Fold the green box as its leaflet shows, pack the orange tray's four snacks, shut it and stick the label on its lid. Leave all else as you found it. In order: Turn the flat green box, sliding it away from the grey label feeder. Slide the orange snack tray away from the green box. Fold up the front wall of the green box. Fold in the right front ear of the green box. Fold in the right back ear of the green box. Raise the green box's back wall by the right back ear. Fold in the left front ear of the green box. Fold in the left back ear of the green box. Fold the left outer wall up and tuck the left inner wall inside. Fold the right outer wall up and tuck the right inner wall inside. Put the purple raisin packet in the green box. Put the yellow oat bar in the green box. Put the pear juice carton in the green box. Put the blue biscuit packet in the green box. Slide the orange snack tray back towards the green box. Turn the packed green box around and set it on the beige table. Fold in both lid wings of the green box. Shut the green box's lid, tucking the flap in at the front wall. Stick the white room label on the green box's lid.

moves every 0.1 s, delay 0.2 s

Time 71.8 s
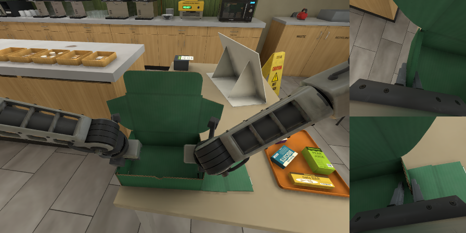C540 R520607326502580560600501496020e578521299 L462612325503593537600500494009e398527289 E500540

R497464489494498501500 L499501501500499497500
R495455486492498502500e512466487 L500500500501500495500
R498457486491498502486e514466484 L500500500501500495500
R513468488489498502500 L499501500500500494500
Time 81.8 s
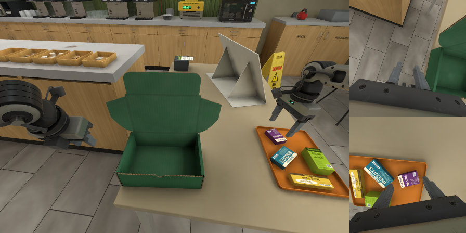C540 R600599350494600499479500598077e609527280 L434587321502593538600500496032e376522259 E500540

hold
hold
hold
hold
R499500499 L500499500
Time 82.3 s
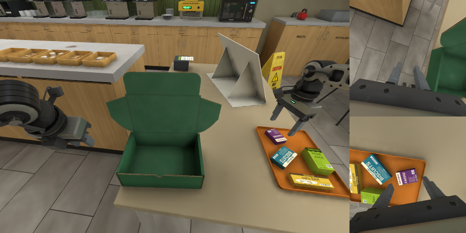C540 R601599351494600499477500597077e608528281 L433587321502593538600500496032e376522258 E500540

hold
hold
hold
R500519499500501500500
R500537498e496513504
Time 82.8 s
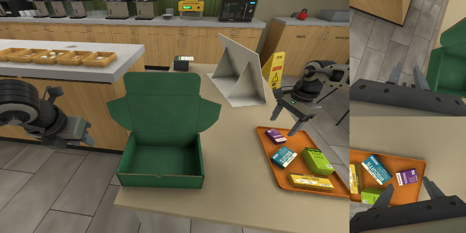C540 R601599350495600499477500597077e608528281 L433587321502593538600500496032e376522258 E500540

R501535498 Le502495501
R500521499501501499496
R500510499
R500503500500500500496 L500501499
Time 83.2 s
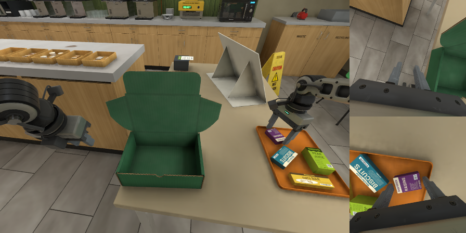C540 R601611350495600499478500598077e607531282 L433586321502593538600500496032e376521258 E500540

hold
R500500500500500500496
R500500500500500500500
R500500500500500500496
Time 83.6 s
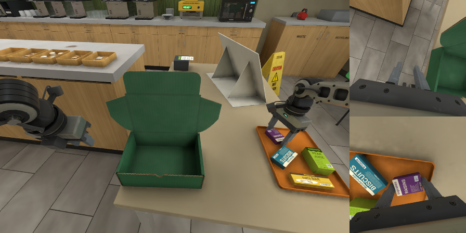C540 R601613350495600499479500598065e607533283 L433586321502593538600500496032e376521258 E500540

hold
R499496500500500500496
R497473498500502500500
R492451493500506500500
R481457483500516500500
